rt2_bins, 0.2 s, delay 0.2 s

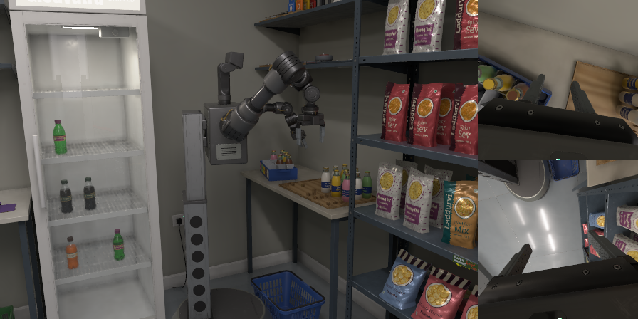R 398 -289 1203, -1 0 -100, 96 28 -1, 110. L 638 601 1026, 44 13 -89, 29 -96 -1, 52. Base. Camera -184 -2096 1499, 14 97 -20, 99 -15 -2

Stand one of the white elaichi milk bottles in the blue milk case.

0 128 128 128 128 128 128 0 136 80 127 127 131 106 135 128 128 128
